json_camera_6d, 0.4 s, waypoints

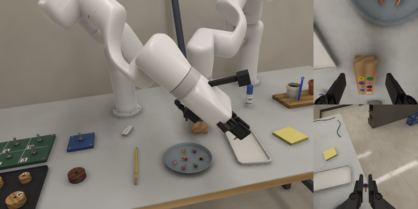R 188 52 561, 77 61 16, -21 49 -85, 11. L 151 39 856, 11 76 65, -99 1 16, 82. Camera 482, -8 -90 -43
{"right": {"position": [0.188, 0.052, 0.561], "rotation": [0.597, -0.623, -0.505, -0.207, 0.488, -0.848], "gripper": 0.011}, "left": {"position": [0.151, 0.039, 0.856], "rotation": [-0.114, 0.655, -0.747, -0.987, 0.010, 0.159], "gripper": 0.082}}

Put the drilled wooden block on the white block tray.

{"right": {"position": [0.188, 0.052, 0.561], "rotation": [0.597, -0.623, -0.505, -0.207, 0.489, -0.848], "gripper": 0.000}, "left": {"position": [0.154, 0.072, 0.872], "rotation": [-0.105, 0.658, -0.746, -0.988, 0.015, 0.152], "gripper": 0.042}}
